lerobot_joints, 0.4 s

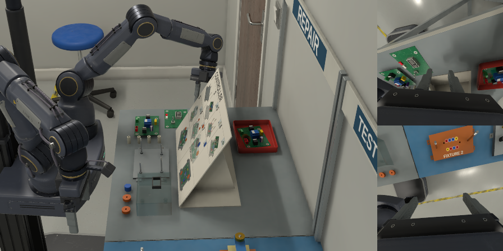R joints 30 -8 -13 96 -17 78 -41, 251 -496 1066, 0 0 -100, 0 -100 0, 110. L joints -8 47 -47 72 34 84 36, 518 301 921, -11 -44 -89, 96 -28 2, 39. Torso joints 481. Base. Camera 596 -1493 2002, -6 83 -55, 100 7 0
{"right_j1.pos": 29.9, "right_j2.pos": -7.9, "right_j3.pos": -12.9, "right_j4.pos": 96.2, "right_j5.pos": -16.7, "right_j6.pos": 77.9, "right_j7.pos": -41.3, "right_grip.pos": 100, "left_j1.pos": -7.6, "left_j2.pos": 46.9, "left_j3.pos": -47.1, "left_j4.pos": 71.7, "left_j5.pos": 34.4, "left_j6.pos": 84.0, "left_j7.pos": 36.2, "left_grip.pos": 35, "t1.pos": 480.9, "forward.pos": 0.0, "left.pos": 0.0, "turn_left.pos": 0.0}

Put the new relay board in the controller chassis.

{"right_j1.pos": 29.9, "right_j2.pos": -7.9, "right_j3.pos": -12.9, "right_j4.pos": 96.2, "right_j5.pos": -16.6, "right_j6.pos": 77.9, "right_j7.pos": -41.4, "right_grip.pos": 100, "left_j1.pos": -30.7, "left_j2.pos": 30.4, "left_j3.pos": -53.5, "left_j4.pos": 103.6, "left_j5.pos": 11.0, "left_j6.pos": 63.0, "left_j7.pos": 13.9, "left_grip.pos": 35, "t1.pos": 481.0, "forward.pos": 0.2, "left.pos": -0.1, "turn_left.pos": 0.0}
